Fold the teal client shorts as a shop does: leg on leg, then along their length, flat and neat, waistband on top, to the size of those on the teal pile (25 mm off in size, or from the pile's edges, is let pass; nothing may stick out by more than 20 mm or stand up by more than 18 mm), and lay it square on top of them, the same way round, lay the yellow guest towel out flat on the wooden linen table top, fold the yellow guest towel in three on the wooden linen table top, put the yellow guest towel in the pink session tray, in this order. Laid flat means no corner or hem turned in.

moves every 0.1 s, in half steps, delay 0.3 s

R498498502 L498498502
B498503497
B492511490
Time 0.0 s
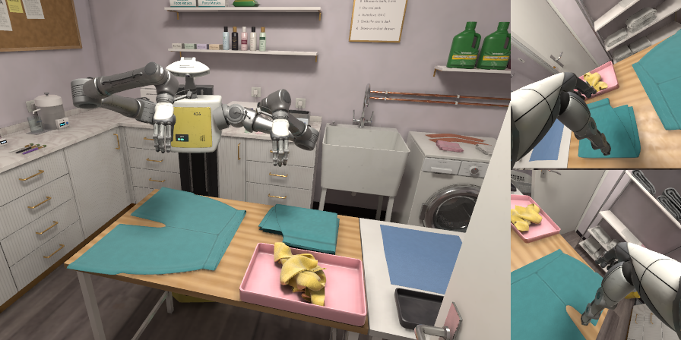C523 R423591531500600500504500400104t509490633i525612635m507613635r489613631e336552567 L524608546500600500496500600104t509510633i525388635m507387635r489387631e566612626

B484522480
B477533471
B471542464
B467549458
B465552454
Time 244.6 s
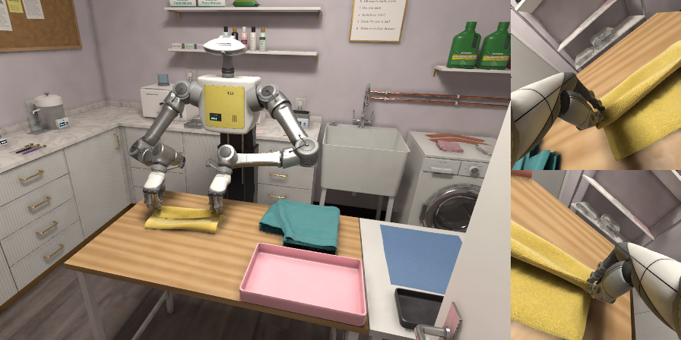C523 R402665539499600492480492402000t516536634i525550634m503553635r489551631e357638637 L464662532498600493522508597000t517459634i527444636m502447634r489451631e559611571

Rt505541480 Lt505461479
Rt505541480 Lt505461479
Rt505541480 Lt505461479
Rt505541480 L500496500t505461479
Rt505541480 L499494496t505461479
R500496500t505541480 L498492489t505461479
R498494498t505541480 L495490481t505461479
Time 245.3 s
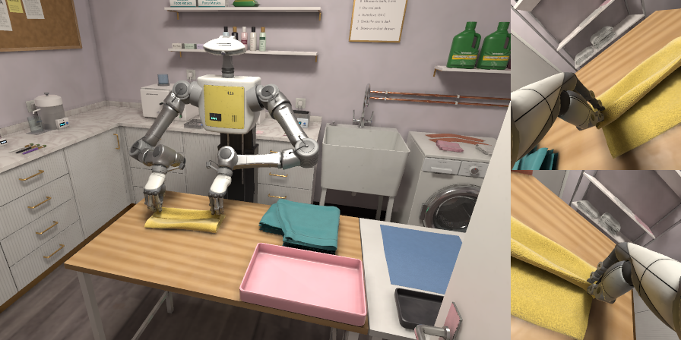C523 R402666540499600493480493402000t516535634i525550634m503552635r489551631e357639638 L464664533498600493522507597000t517459634i527444636m502447634r489451631e559612571

R498492498500498500500t505541480 L494488477t505461479
R499492496t505541480 L495486475t505461479
R499490496t505541480 L493486474500500500500t505461479
R499490494t505541480 L493486474t505461479e488484488
R499488494t505541480 L493488474t505461479e488484488
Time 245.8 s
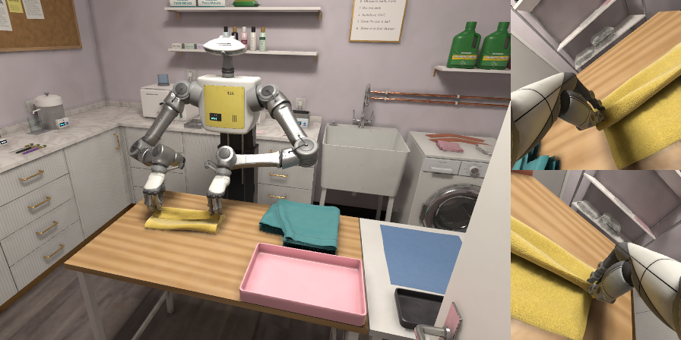C523 R402665539499600493481493402000t516535634i525550634m503552635r489551631e357638638 L463662528499600493522507597000t517459634i527444636m502447634r489451631e558611570

R498488491t505541480 L493488474t505461479
R498488491t505541480 L493488472t505461479
R498488489t505541480 L495490475t505461479
R498488489t505541480e497488483 L494492477t505461479
R498490491t505541480 L495494483t505461479
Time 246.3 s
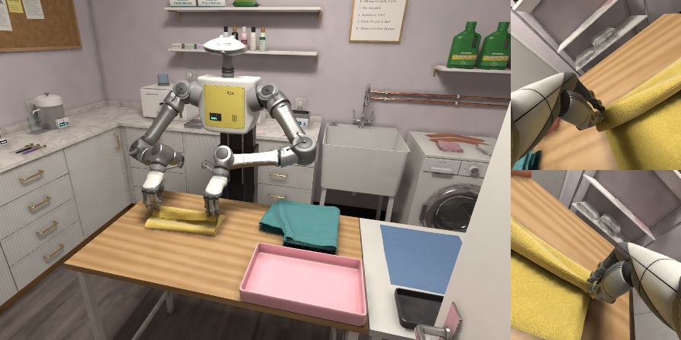C523 R401663537499600493481493402000t516536634i525550634m503552635r489551631e357637636 L461659521499600493522507597000t517459634i527444636m502447634r489451631e555607567

Rt505541480 L498496491t505461479
Rt505541480 L500496498t505461479
Rt505541480 Lt505461479
R500498502t505541480 L502498502t505461479
Rt505541480 Lt505461479
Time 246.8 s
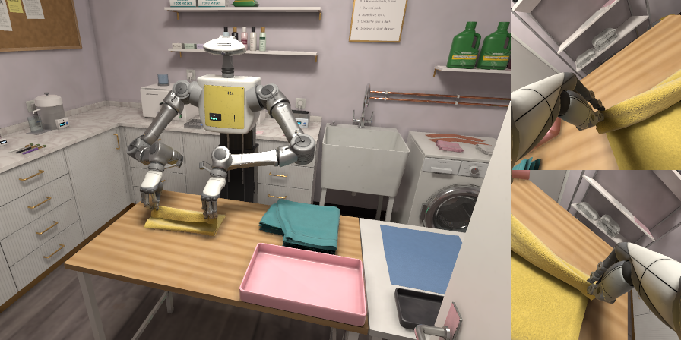C523 R401661535499600493481493402000t516536634i525550634m503552635r489551631e356635633 L460658516499600493522507597000t517459634i527444636m502447634r489451631e553606566

Rt505541480 Lt505461479
Rt505541480 Lt505461479
R501498504498500500500t505541480 L501498504498500502500t505461479
R501498504494500501500t505541480 L503500507494498501500t505461479
R501500506489500502500t505541480 L504502511489498502500t505461479
R501500508487500504500t505541480 L503502515487500502500t505461479
R502502513483500505500t505541480 L503504517483500503500t505461479
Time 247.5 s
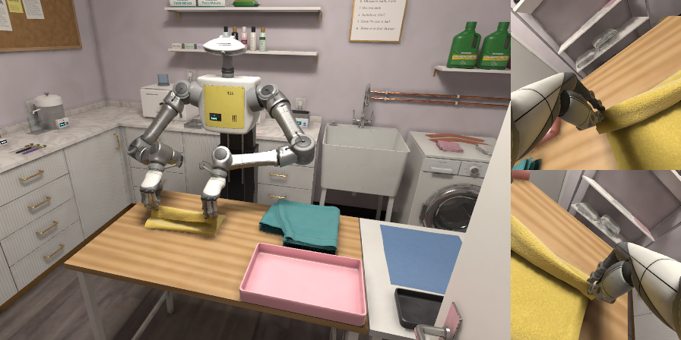C523 R401661535499600491481491402000t516536634i525550634m503553635r489551631e356636634 L460658516498600491521509597000t517459634i527444636m502447634r489451631e554606566

R504504513481500505500t505541480 L503506519481498505500t505461479
R504504513479500504500t505541480 L504508521480498507500t505461479
R502506513479500504500t505541480 L505510519479498504500t505461479e509524518
R502506513479500504500t505541480 L505512519479498504500t505461479
R502508513479500504500t505540480 L503510519479500504500t505461479
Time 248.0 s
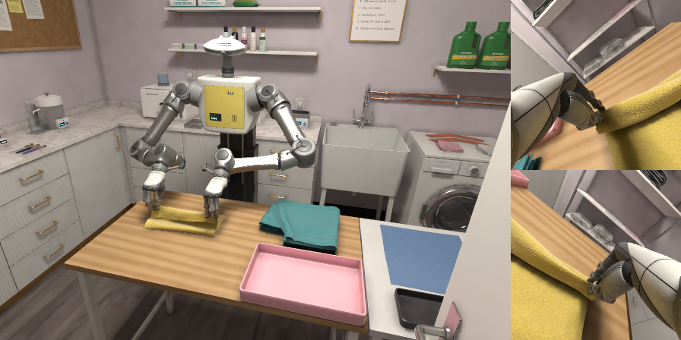C523 R401662536496597478481478404000t516536634i525550634m503553635r489551631e356639639 L460659519495597478520522595000t517458634i527444636m502447635r489451631e555611569

R502508513479500504500t505540480 L505512519479500504500t505461479
R502510513479500504500t505540481 L505512517479500504500t505461479
R502510513479500504500t505540481 L505514517479500504500t505461479
R502510513479500504500t505540481e508516534 L503516517479500504500t505461479
R502510511479500504500t505540480e508516532 L503516517479500504500t505461479
